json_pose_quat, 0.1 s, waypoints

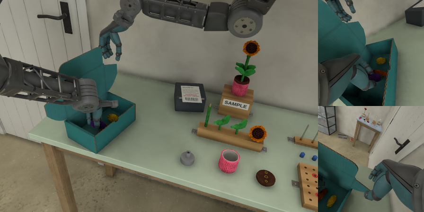R 430 95 998, -17 0 -99, 83 54 -14, 39, tips 15 20 124, 21 74 126, 4 74 125, -12 75 122. L 266 203 834, 0 1 -100, -96 27 1, 11, tips 15 -32 125, 21 -58 126, 4 -59 125, -13 -53 122. Base. Camera -440 314 1452, 71 -35 -61, -40 -91 5
{"right": {"position": [0.430, 0.095, 0.998], "rotation": [0.075, -0.478, -0.874, 0.039], "gripper": 0.039, "thumb": [0.015, 0.020, 0.124], "index": [0.021, 0.074, 0.126], "middle": [0.004, 0.074, 0.125], "ring": [-0.012, 0.075, 0.122]}, "left": {"position": [0.266, 0.203, 0.834], "rotation": [0.001, -0.603, 0.798, 0.005], "gripper": 0.011, "thumb": [0.015, -0.032, 0.125], "index": [0.021, -0.058, 0.126], "middle": [0.004, -0.059, 0.125], "ring": [-0.013, -0.053, 0.122]}, "base": [0.000, 0.000, 0.000]}

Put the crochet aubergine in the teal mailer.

{"right": {"position": [0.430, 0.095, 0.999], "rotation": [0.074, -0.481, -0.873, 0.040], "middle": [0.004, 0.073, 0.125]}, "left": {"position": [0.266, 0.203, 0.805], "rotation": [0.002, -0.603, 0.798, 0.005], "gripper": 0.007, "thumb": [0.015, -0.034, 0.124], "index": [0.021, -0.057, 0.126], "middle": [0.004, -0.057, 0.125]}}
